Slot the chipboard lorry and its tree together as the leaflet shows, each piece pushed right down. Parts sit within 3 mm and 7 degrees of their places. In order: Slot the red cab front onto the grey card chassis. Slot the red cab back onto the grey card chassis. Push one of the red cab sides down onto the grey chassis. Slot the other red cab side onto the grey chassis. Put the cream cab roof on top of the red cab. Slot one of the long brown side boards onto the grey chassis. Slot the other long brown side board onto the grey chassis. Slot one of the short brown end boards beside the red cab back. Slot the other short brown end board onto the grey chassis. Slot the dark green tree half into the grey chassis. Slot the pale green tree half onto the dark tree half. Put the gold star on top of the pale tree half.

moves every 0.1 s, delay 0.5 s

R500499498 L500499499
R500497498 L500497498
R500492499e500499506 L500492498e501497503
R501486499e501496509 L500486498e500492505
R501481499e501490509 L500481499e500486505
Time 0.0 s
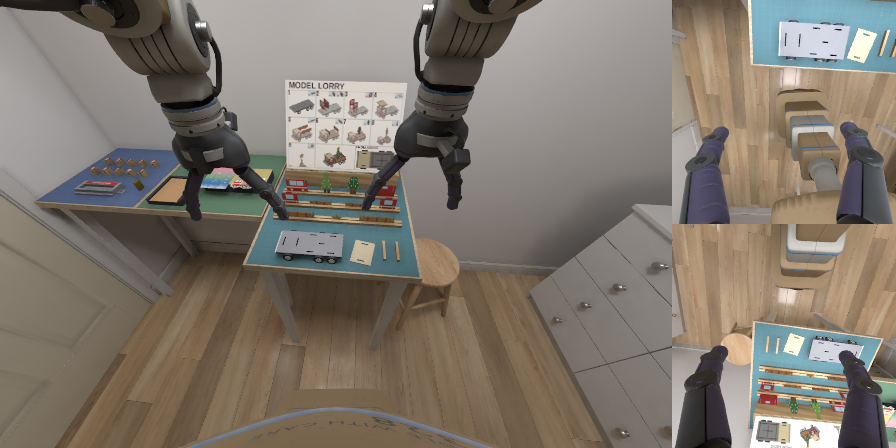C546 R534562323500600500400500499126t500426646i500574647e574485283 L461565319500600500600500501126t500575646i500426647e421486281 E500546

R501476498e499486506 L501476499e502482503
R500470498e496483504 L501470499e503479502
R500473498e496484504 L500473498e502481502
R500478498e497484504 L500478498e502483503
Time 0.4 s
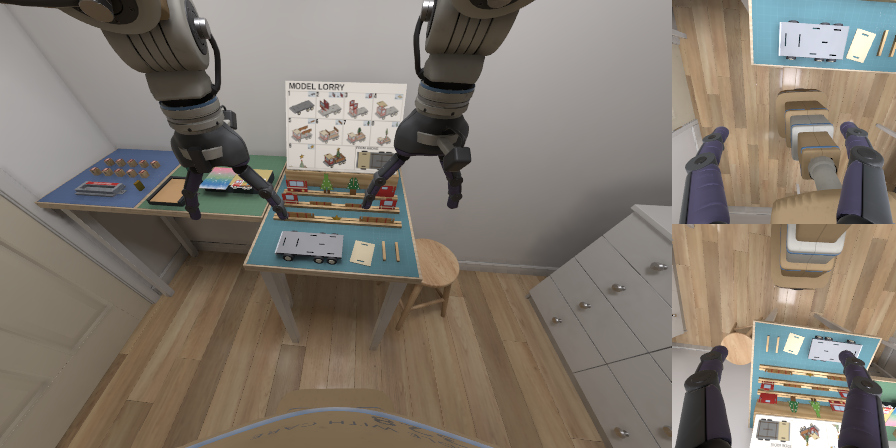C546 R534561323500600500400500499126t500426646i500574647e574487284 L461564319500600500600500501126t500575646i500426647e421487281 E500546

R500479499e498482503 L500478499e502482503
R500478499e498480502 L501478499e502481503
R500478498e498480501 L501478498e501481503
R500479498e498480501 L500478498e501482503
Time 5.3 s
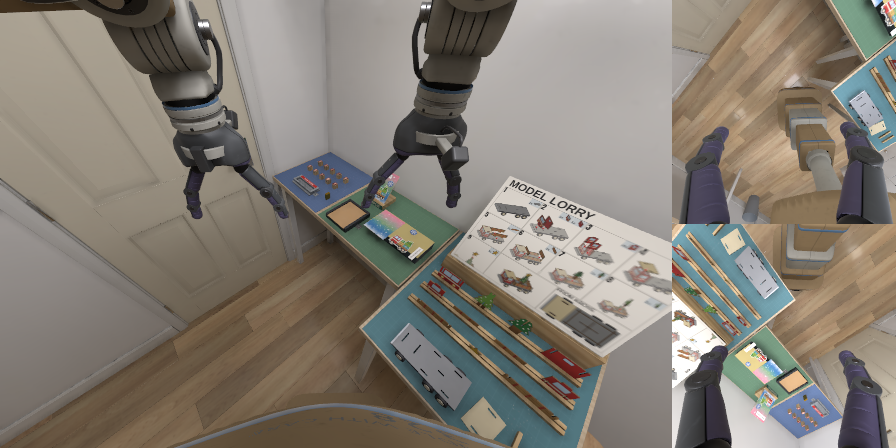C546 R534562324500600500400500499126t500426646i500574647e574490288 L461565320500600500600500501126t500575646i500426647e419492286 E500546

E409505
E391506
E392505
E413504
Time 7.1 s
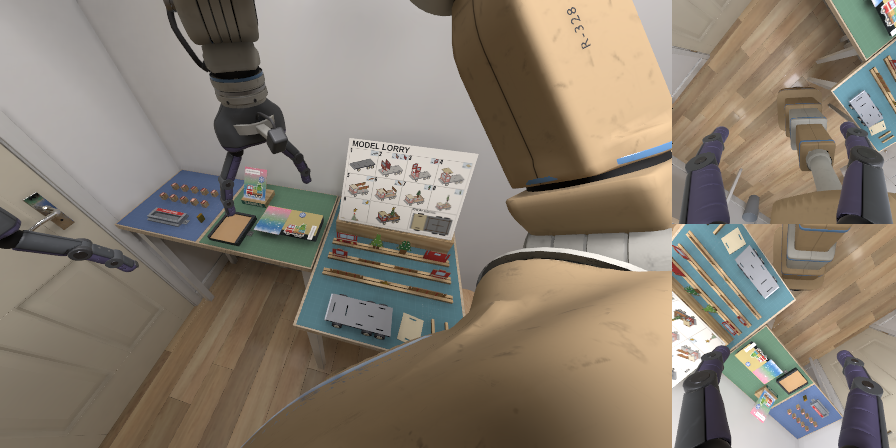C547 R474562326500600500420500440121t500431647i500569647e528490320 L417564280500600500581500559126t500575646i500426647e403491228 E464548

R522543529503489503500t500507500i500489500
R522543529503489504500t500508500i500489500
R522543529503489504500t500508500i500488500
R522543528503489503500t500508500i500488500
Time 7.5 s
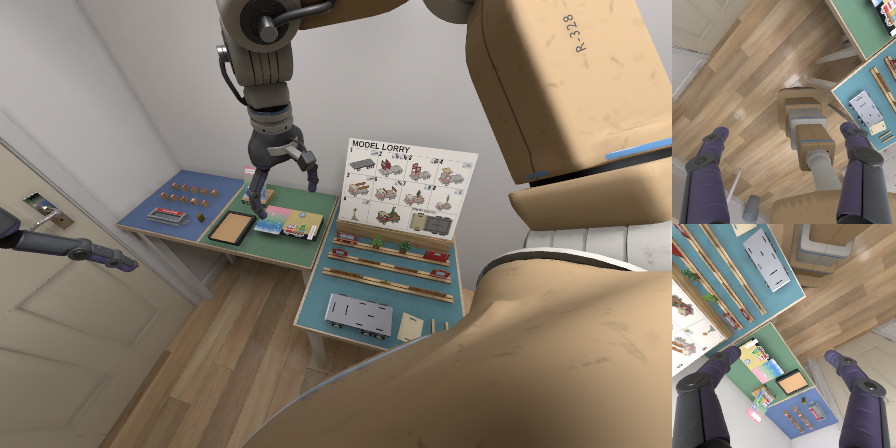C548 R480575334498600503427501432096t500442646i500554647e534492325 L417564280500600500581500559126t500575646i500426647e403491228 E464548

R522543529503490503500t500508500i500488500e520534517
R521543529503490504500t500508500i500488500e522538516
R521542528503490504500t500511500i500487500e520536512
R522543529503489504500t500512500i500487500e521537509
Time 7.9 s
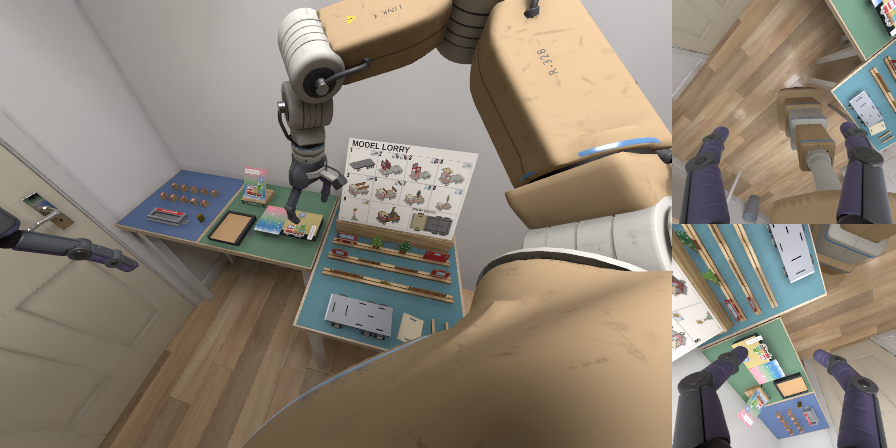C548 R489596348491599506440500420070t500452646i500539647e546505338 L417564279500600500581500559126t500575646i500426647e403491227 E464548

R521542528502489504500t500512500i500494500e519537507
R521543529502489504500t500513500i500495500e516537505
R520541529502490504500t500513500e510534502 Le501501502
R519541526502491504500t500505498i500489496
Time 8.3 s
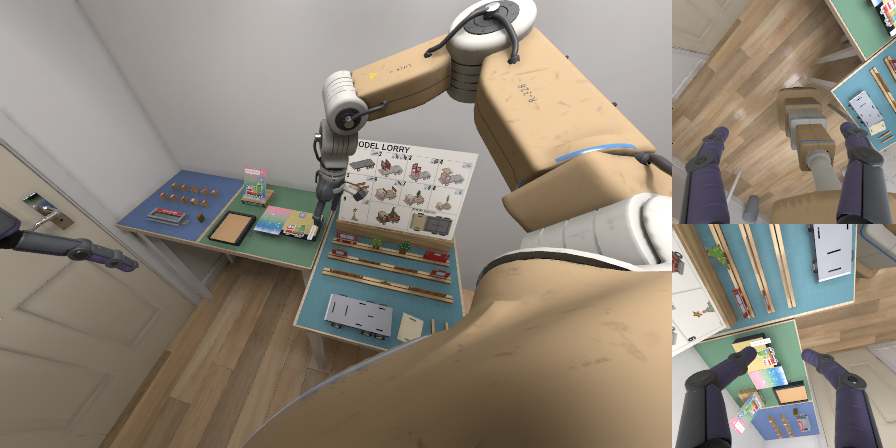C548 R498615361486599507453500412045t500463646i500525647e555520344 L417564279500600500581500559126t500575646i500426647e402491227 E464548

R515535522502492504500t500504500i500499500
R511530515502494503500t500502500
R506524509502496502500
R502516503i500502500e495519498
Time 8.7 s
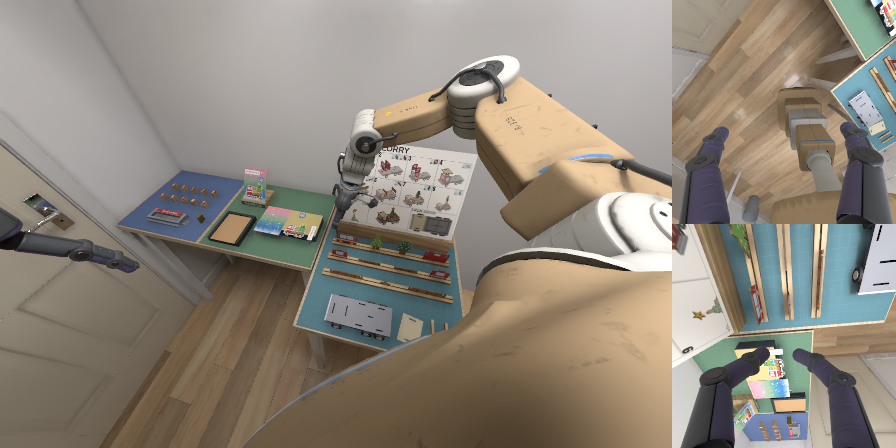C548 R507634374479598506467499406020t500480646i500517647e562535346 L417564279500600500581500559126t500575646i500426647e402491227 E464548

R500510500
R500504498
hold
hold
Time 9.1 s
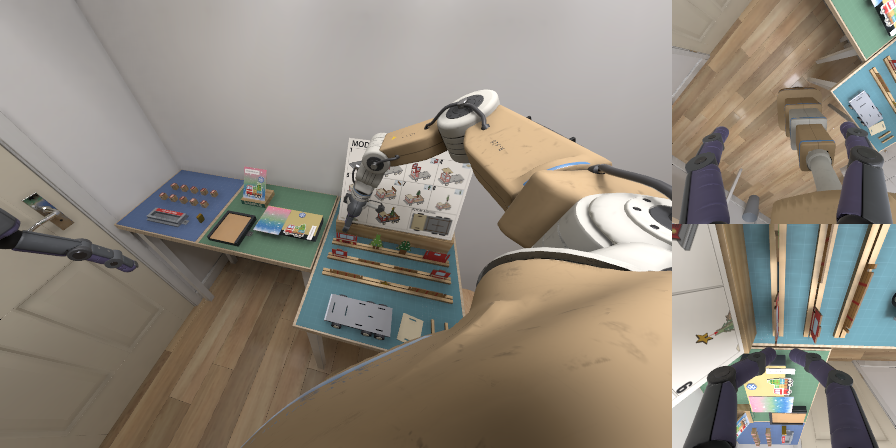C548 R512648381475597506476500403015t500483646i500515647e561545345 L417564279500600500581500559126t500575646i500426647e402491227 E464548

hold
hold
hold
R500496497
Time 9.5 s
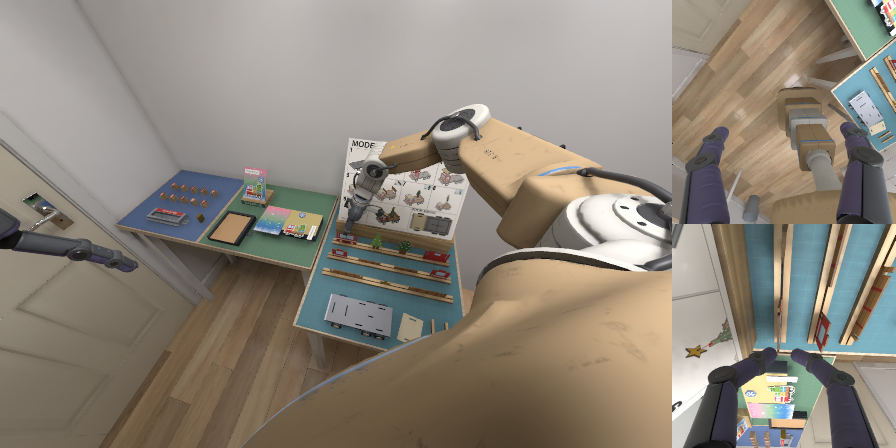C548 R512651382475597506477500403015t500484646i500515646e561548345 L417564279500600500581500559126t500575646i500426647e402491227 E464548

hold
hold
hold
R499498498
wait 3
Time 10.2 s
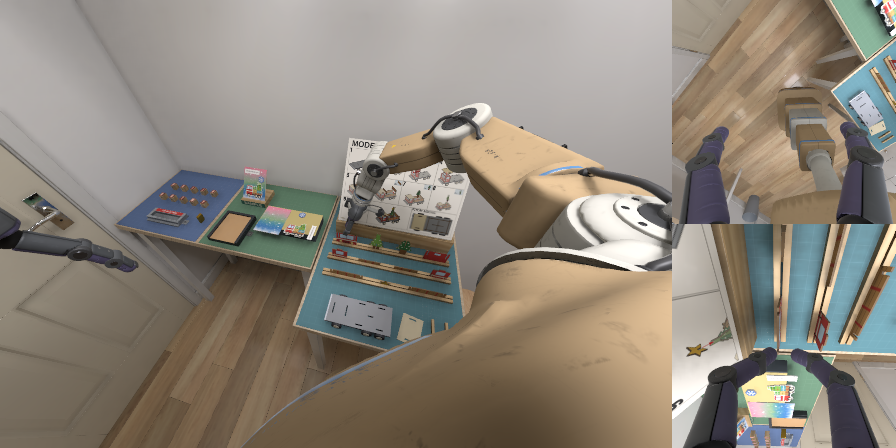C548 R512650382475597507476500403015t500484646i500516646e561548345 L417564279500600500581500559126t500575646i500426647e402491227 E464548

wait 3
R502500500
R503503502
R504506503
R503508503
R502512501
R501515499500500500500
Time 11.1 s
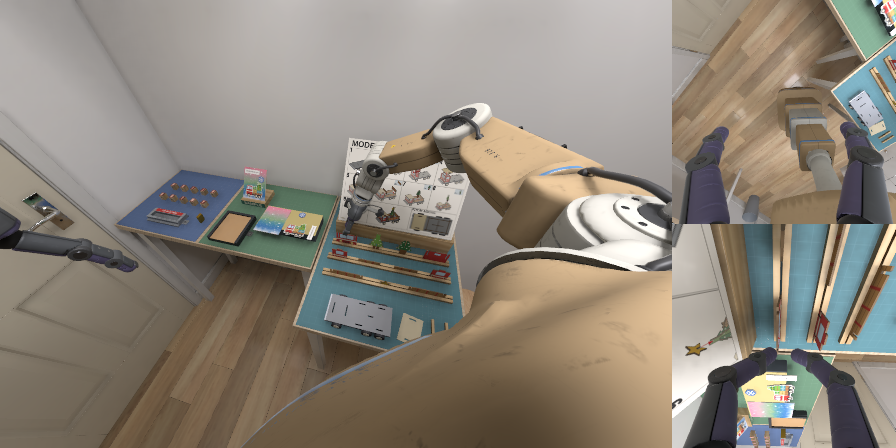C548 R512650382475597506476500403015t500484646i500516646e561548345 L417564279500600500581500559126t500575646i500426647e402491227 E464548

R500516498
R500516498
R500517498
R500516498
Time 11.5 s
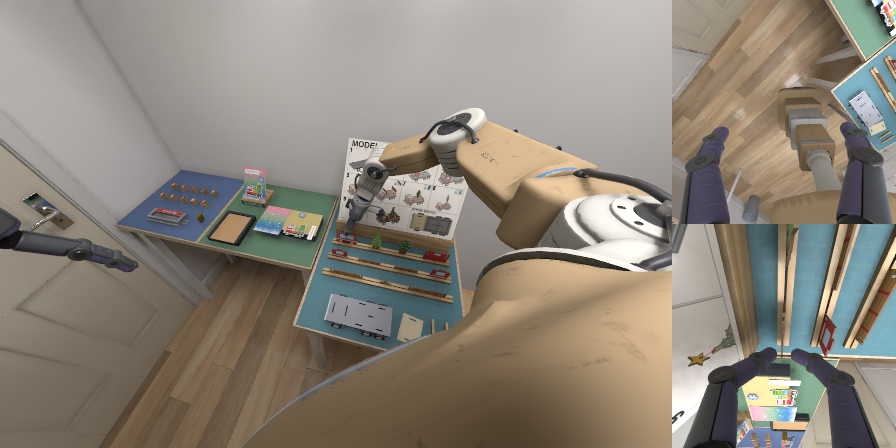C548 R513653383475597506476500403015t500484646i500516646e560550345 L417564279500600500581500559126t500575646i500426647e402491227 E464548

R500511498
R500504498
R500500498
hold
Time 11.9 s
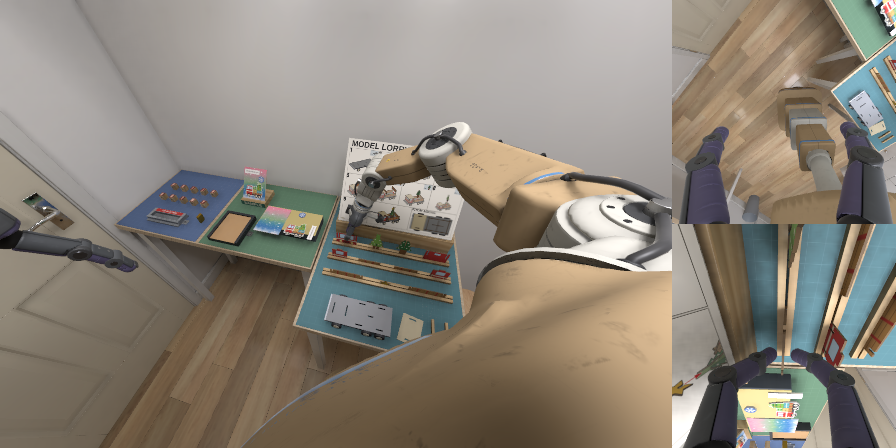C548 R513661384475597506477500403015t500484646i500516646e556556343 L417564279500600500581500559126t500575646i500426647e402491227 E464548

hold
hold
Rt500505500i500496500
hold
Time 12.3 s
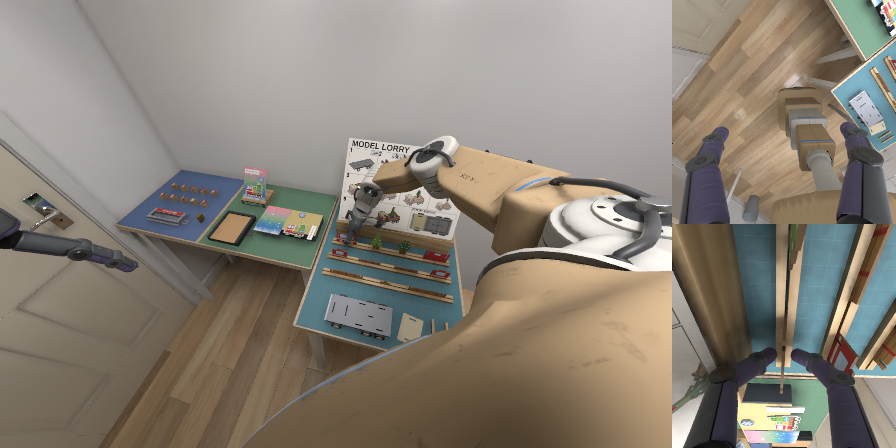C548 R513667384475597506476500403015t500484646i500516646e554561342 L417564279500600500581500559126t500575646i500426647e402491227 E464548

Rt500505500i500496500
Rt500505500i500495500
Rt500505500
Rt500505500i500495500
Rt500501500i500499500
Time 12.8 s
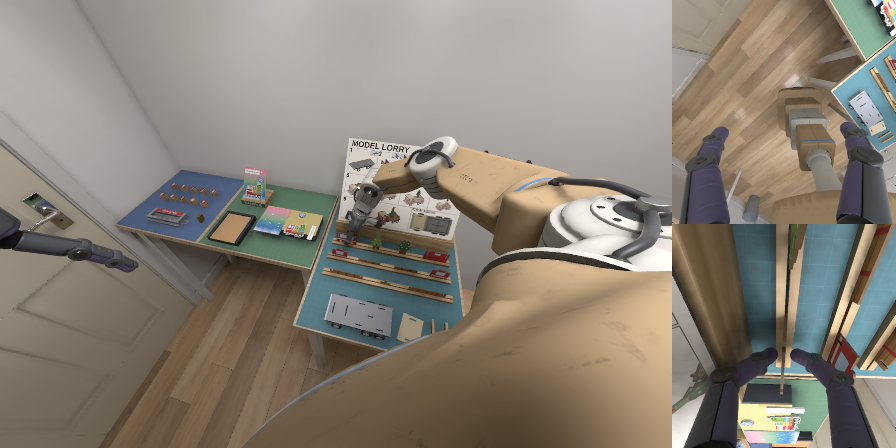C548 R513667384475597506476500403011t500486646i500514646e553561342 L417564279500600500581500559126t500575646i500426647e402491227 E464548

Rt500504498i500492497
Rt500509495i500485492
Rt500512493i500481490
R500495498
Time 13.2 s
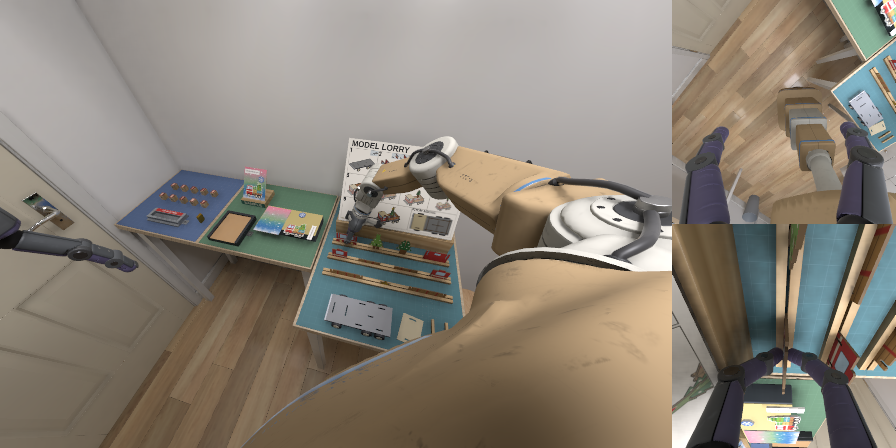C548 R513667384475597506476500403001t500492646i500510647e553561342 L417564279500600500581500559126t500575646i500426647e402491227 E464548

R500491498t500512494
R501484497
R500477496500499500500
R499471490500494500500
R496468479499486500500
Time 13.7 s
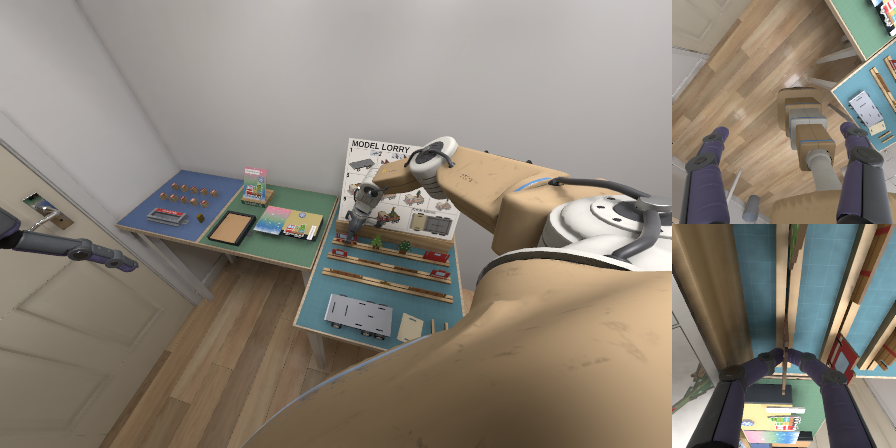C548 R513666384475597506476500403000t500494645i500508646e554561342 L417564279500600500581500559126t500575646i500426647e402491227 E464548

R494469468499479500500
R493471460499474500500
R493479455499470499500
R491490453499468499500
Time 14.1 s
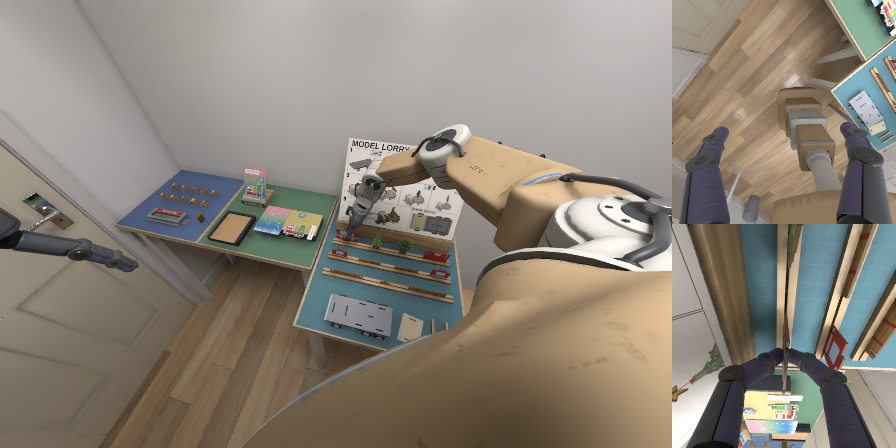C548 R513660383474596506478500402000t500494645i500508646e557556343 L417564279500600500581500559126t500575646i500426647e402491227 E464548

R491499452499467500500
R491502452499468500500e491503500
R491503451499467500500e488507500
R491503452499468500500
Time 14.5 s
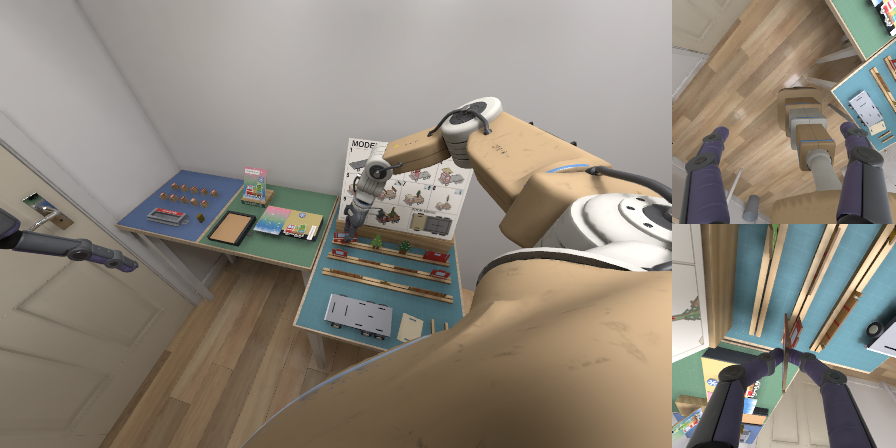C548 R511648370474596498509500400000t500494645i500508646e564546345 L417564279500600500581500559126t500575646i500426647e402491227 E464548

R490503452499468500500
R491502452499468499500
R492503455499470499500
R492503460500473500500
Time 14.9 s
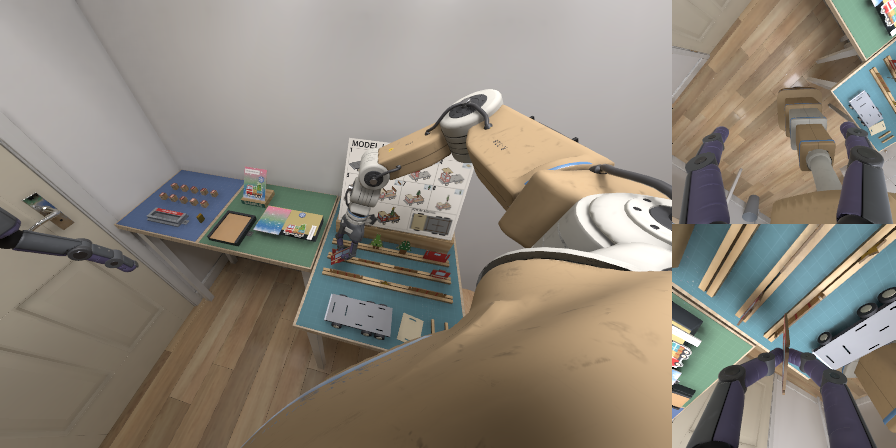C548 R507648350479597486553499415000t500494645i500508646e563543346 L417564279500600500581500559126t500575646i500426647e402491227 E464548

R493506467500478500500
R496511476499485500500
R498513486499492500500
R499509494500497500500e495512497
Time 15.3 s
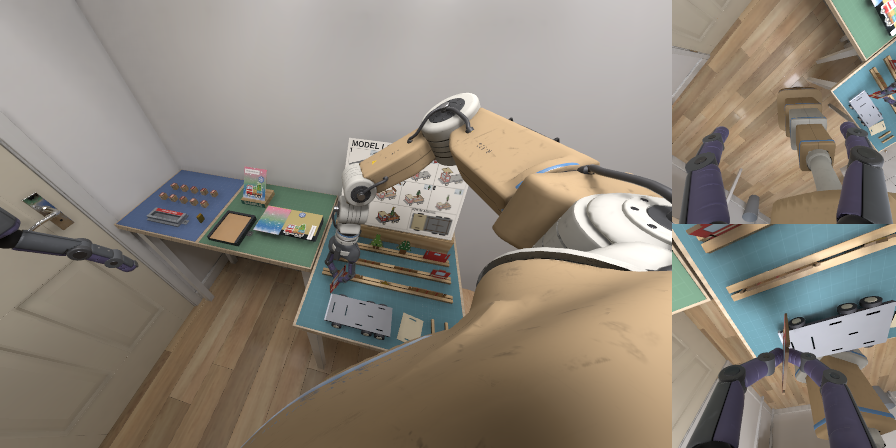C548 R504649330488597477586498449000t500494645i500508646e555544346 L417564279500600500581500559126t500575646i500426647e402491227 E464548

R500505498e499510498
R501502499
hold
hold
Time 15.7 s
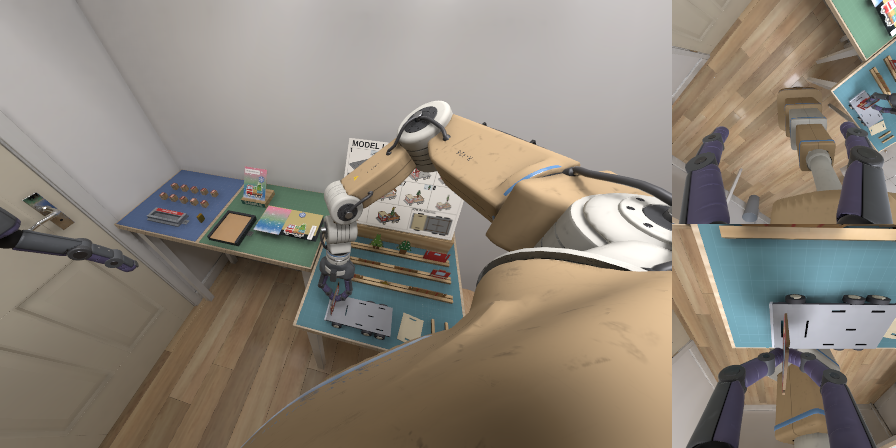C548 R502654318495596474597498475000t500494645i500508646e545547344 L417564280500600500581500559126t500575646i500426647e403491227 E464548

hold
hold
hold
R501499500
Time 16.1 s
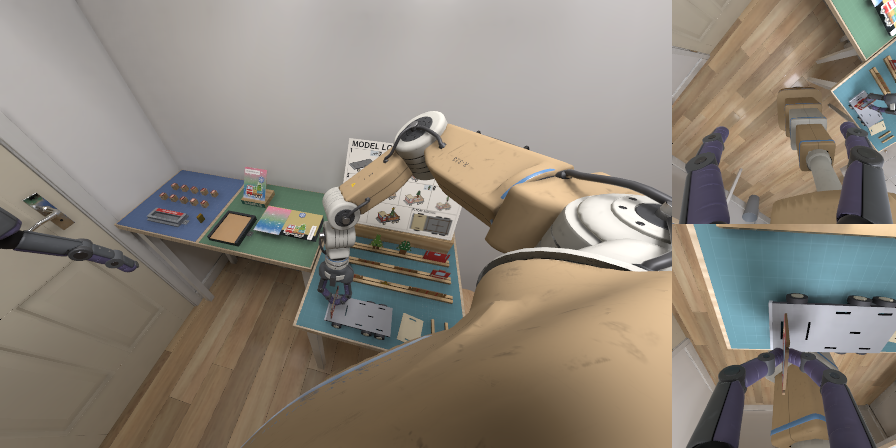C548 R502656318496596474597498476000t500494645i500508646e544551343 L417564280500600500581500559126t500575646i500426647e402491227 E464548

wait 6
R500499499
R499500500500499500500
R498500500
R499500500
R500501499
R501503499
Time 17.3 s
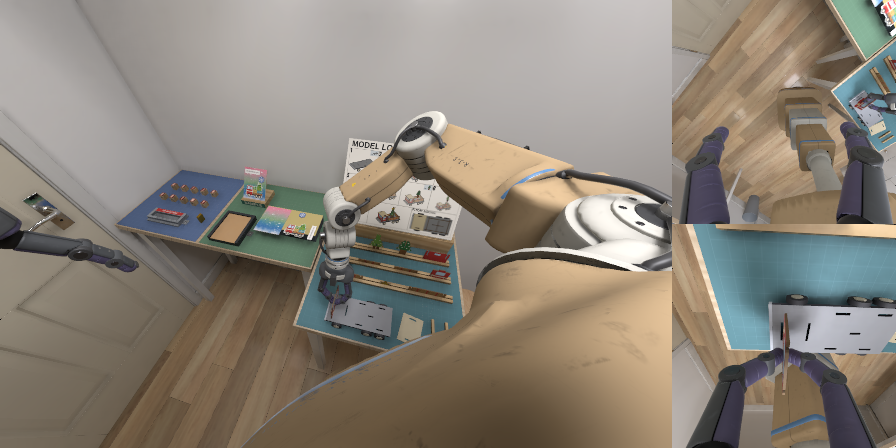C548 R502656318496596474597498476000t500494645i500508646e544551343 L417564280500600500581500559126t500575646i500426647e403491227 E464548

R501504499
R501503499
R500502498
R500502499
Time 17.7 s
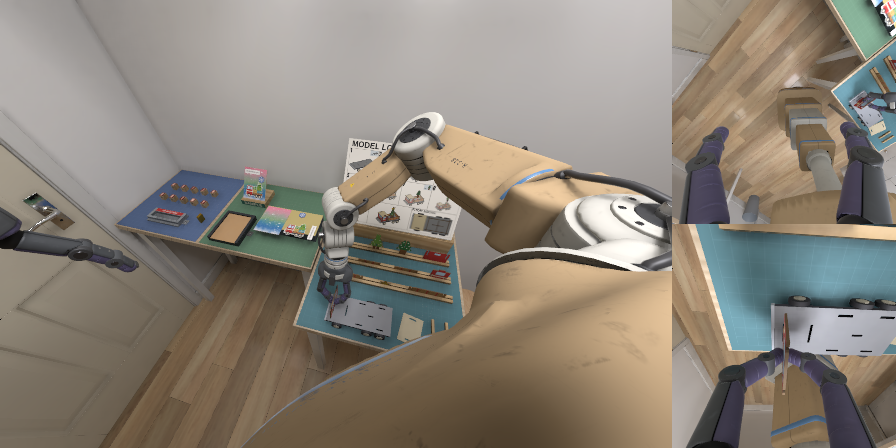C548 R501657318496596474597498477000t500494645i500508646e543551343 L417564280500600500581500559126t500575646i500426647e403491227 E464548

R500499499
hold
hold
hold
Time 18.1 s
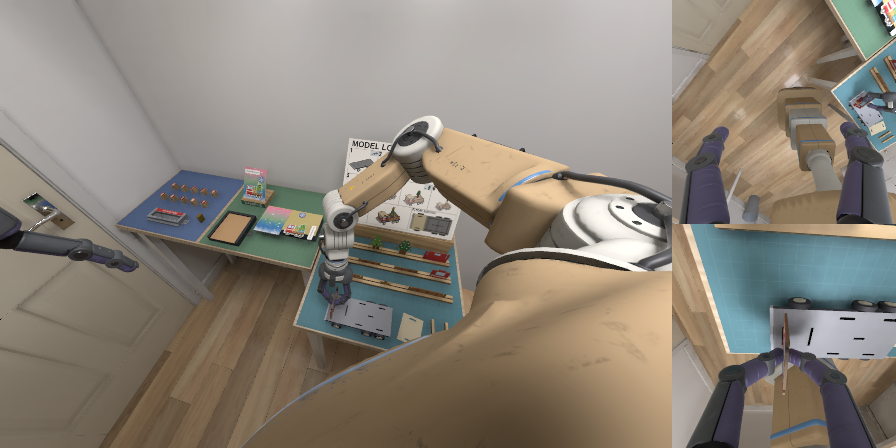C548 R501659318496596474597498477000t500494645i500508646e543552343 L417564280500600500581500559126t500575646i500426647e402491227 E464548

hold
hold
hold
R500497499
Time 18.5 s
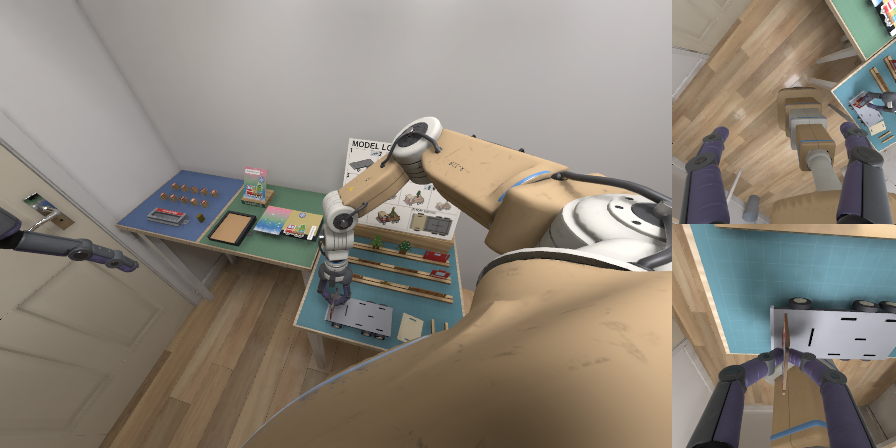C548 R501659318496596474597498477000t500494645i500508646e543553343 L417564280500600500581500559126t500575646i500426647e403491227 E464548

R500495499
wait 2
R500499499
hold
R500500498
R500502498
R501503499
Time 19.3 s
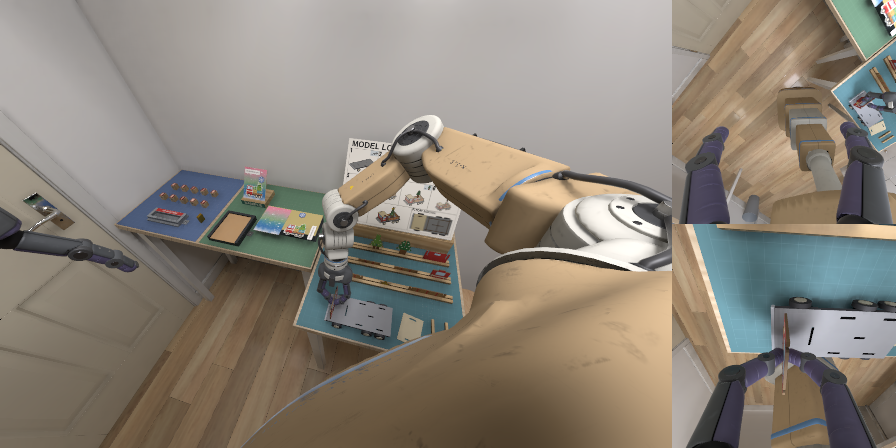C548 R501658318496596474597498477000t500494645i500508646e543552343 L417564280500600500581500559126t500575646i500426647e403491227 E464548

R501503499
R501502499
R500501498
R500500498
R500500499
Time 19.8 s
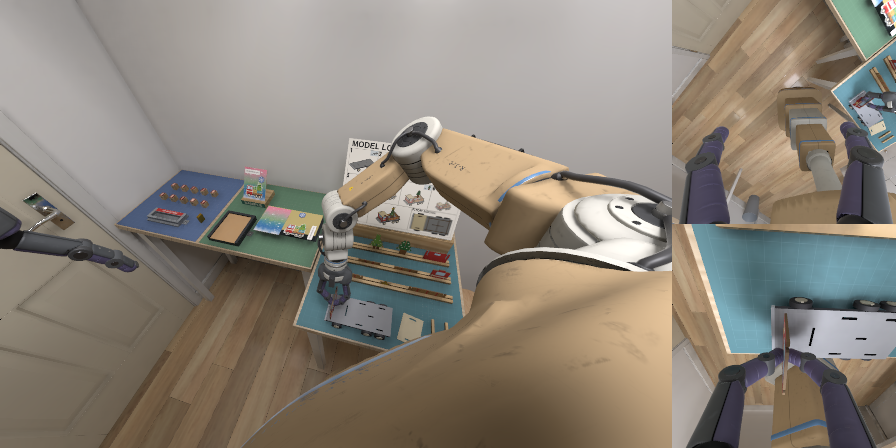C548 R501659318496596474597498477000t500494645i500508646e543553343 L417564280500600500581500559126t500575646i500426647e403491227 E464548

R501500499
hold
hold
Rt500511495
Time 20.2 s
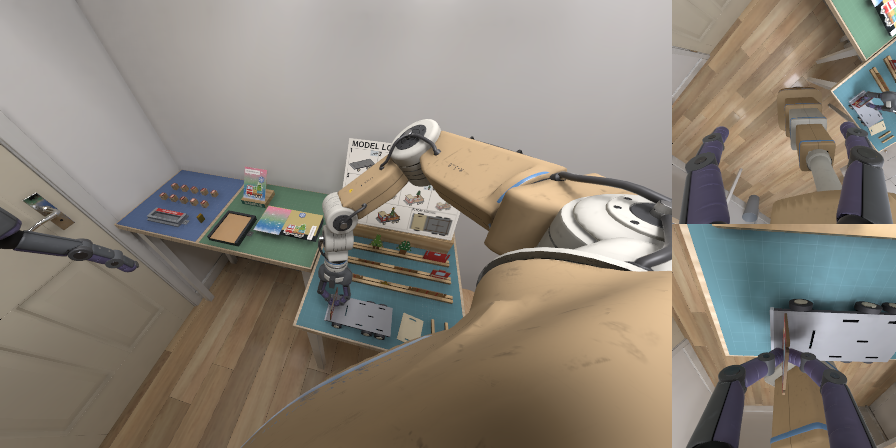C548 R501661318496596474597498477000t500494645i500508646e542554342 L417564280500600500581500559126t500575646i500426647e403491227 E464548

Rt500505498i500491496
Rt500499500i500501500
Rt500498500i500502500
R500499499t500496500i500504500
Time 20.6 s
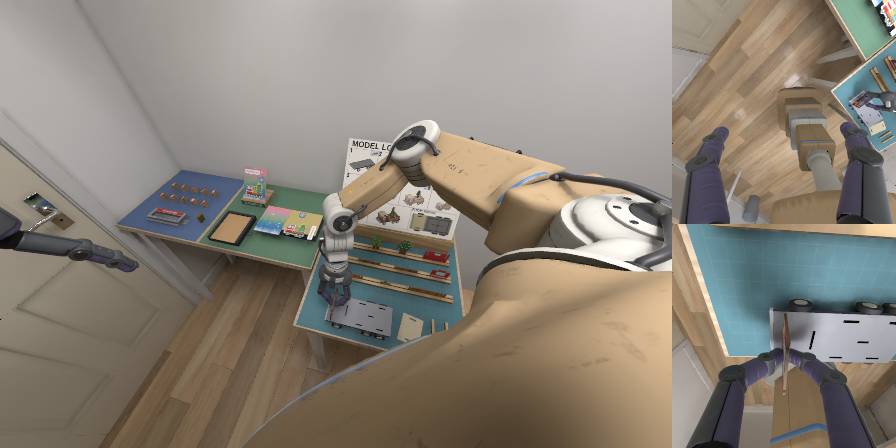C548 R501661318496596474597498477000t500494645i500508646e542554342 L417564280500600500581500559126t500575646i500426647e403491227 E464548

Rt500493500i500506500
Rt500493500i500506500
Ri500504500
hold
hold
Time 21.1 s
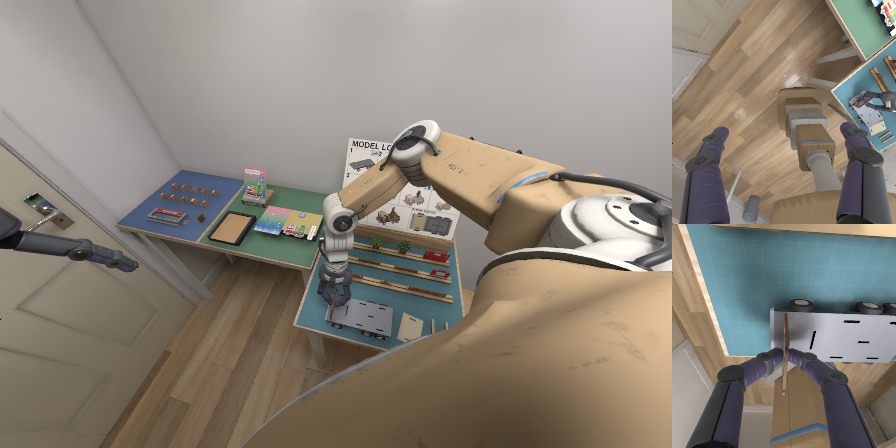C548 R501661318496596474597498477001t500492645i500509646e542554342 L417564280500600500581500559126t500575646i500426647e403491227 E464548

Rt500500501
hold
hold
R500495499
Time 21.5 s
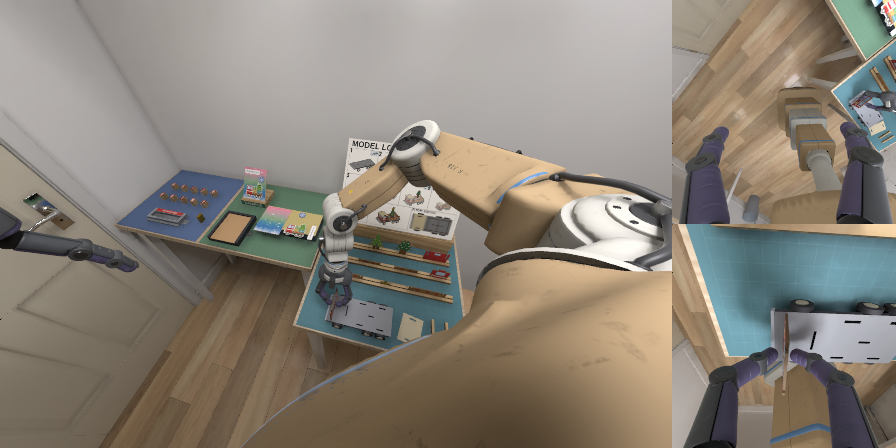C548 R501661318496596474597498477014t500484645i500515646e542554342 L417564280500600500581500559126t500575646i500426647e403491227 E464548

R500490499
R501483499
R501477499
R507475501500503500500
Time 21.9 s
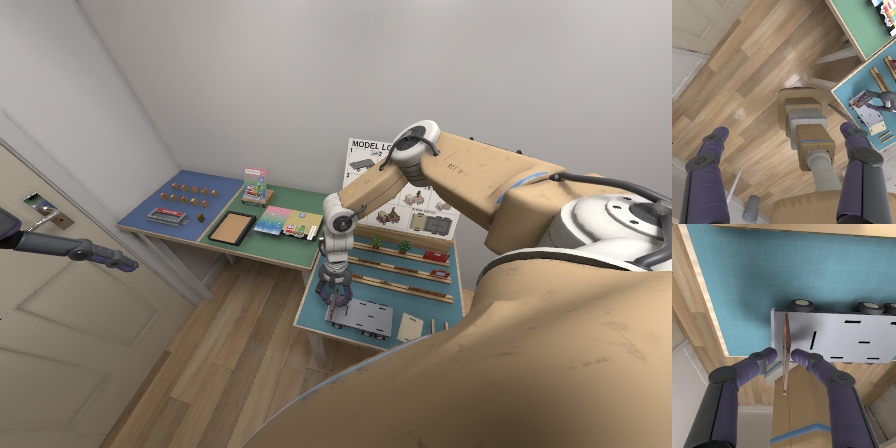C548 R501661318496596474597498477015t500484646i500516646e542554342 L417564280500600500581500559126t500575646i500426647e403491227 E464548

R516477506501507499500
R530483513502514499500
R542492518503520499500
R549499521504524498500
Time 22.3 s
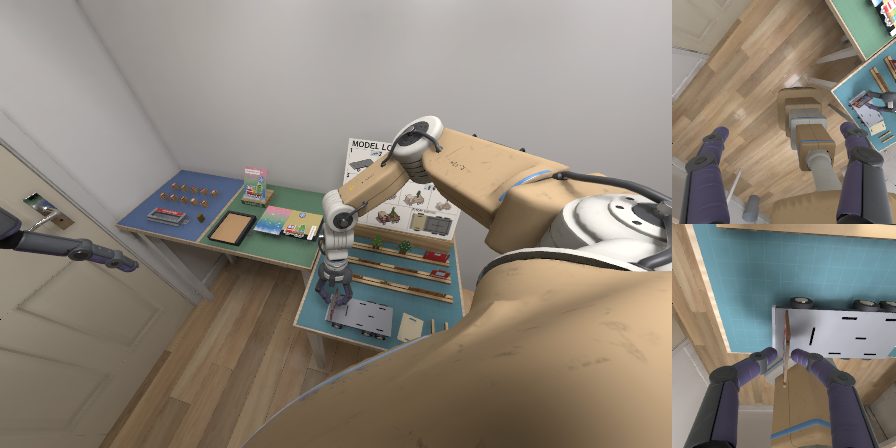C548 R501658318496596474597498477015t500484646i500516646e543552343 L417564280500600500581500559126t500575646i500426647e403491227 E464548

R551501523504525498500e557502493
R551501523504525498500
R551501523503524497500
R550501523503524496500
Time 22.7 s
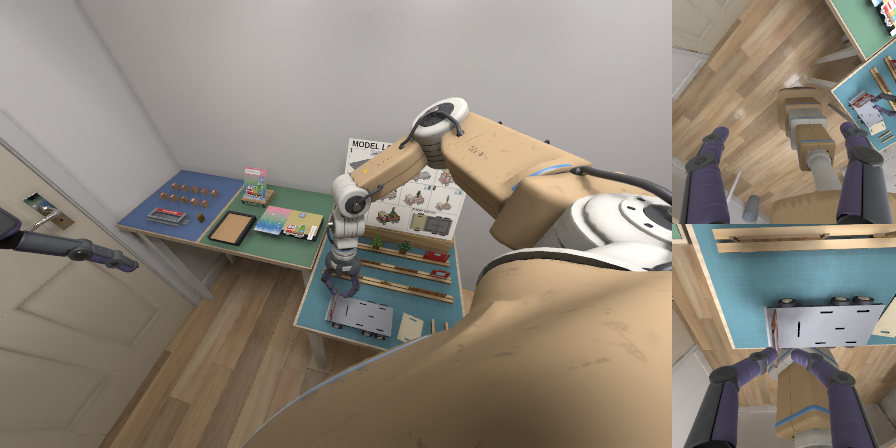C548 R508649322494597476594498467015t500484646i500516646e554545346 L417564279500600500581500559126t500575646i500426647e403491227 E464548

R550501522503525496500
R550501522503525496500
R550501522503525496500
R549500523502525496500
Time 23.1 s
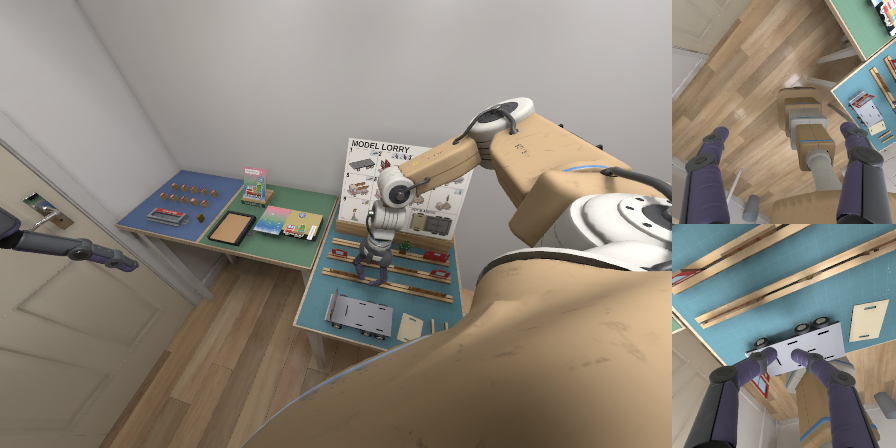C548 R531649333488598486573499432015t500484646i500516646e583545341 L417564280500600500581500559126t500575646i500426647e402491227 E464548

R549500523502525496500
R550500524502525495500
R549500523501524495500
R546501521501523495500
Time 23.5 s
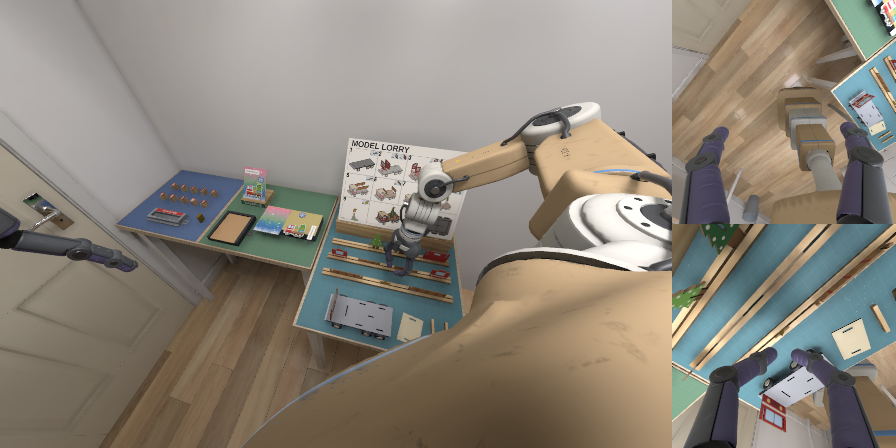C548 R550650342489599493548499412015t500484646i500516646e596544335 L417564280500600500581500559126t500575646i500426647e402491227 E464548

R542501519501521496500
R534504516501517497500
R524509511500512497500
R513511505500507498500
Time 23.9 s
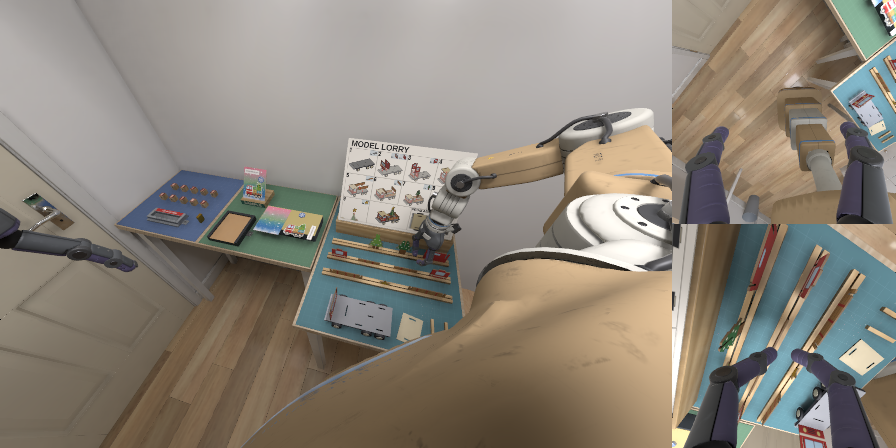C548 R571651353493600498513499401015t500484646i500516646e606543328 L416564280500600500581500559126t500575646i500426647e402491227 E464548

R505510502
R500506499
hold
hold
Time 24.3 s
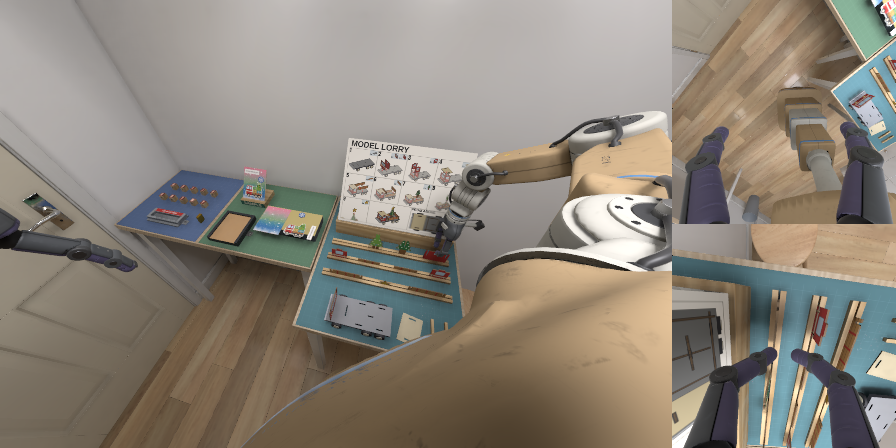C548 R590653363499600500480499402015t500484646i500516646e606544327 L416564280500600500581500559126t500575646i500426647e402491227 E464548

hold
hold
hold
hold
